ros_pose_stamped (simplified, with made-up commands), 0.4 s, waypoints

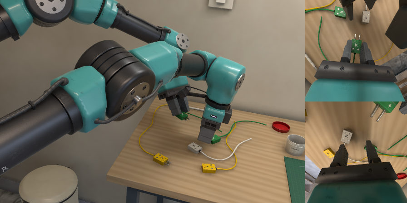R 810 -13 52, -10 12 -99, 74 67 1, 50. L 795 96 77, 4 -60 -80, -100 -6 0, 24. Camera 247 -541 537, 50 73 -46, 84 -54 6
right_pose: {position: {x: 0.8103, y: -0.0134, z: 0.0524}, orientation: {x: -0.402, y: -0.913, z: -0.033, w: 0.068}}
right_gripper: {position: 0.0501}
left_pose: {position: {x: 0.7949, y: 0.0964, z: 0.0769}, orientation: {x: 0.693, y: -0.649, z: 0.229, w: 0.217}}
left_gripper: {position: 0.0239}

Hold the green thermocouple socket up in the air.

right_pose: {position: {x: 0.8403, y: -0.0054, z: 0.0531}, orientation: {x: -0.183, y: -0.983, z: -0.001, w: -0.001}}
left_pose: {position: {x: 0.7950, y: 0.0964, z: 0.0768}, orientation: {x: 0.693, y: -0.648, z: 0.230, w: 0.217}}
left_gripper: {position: 0.0124}
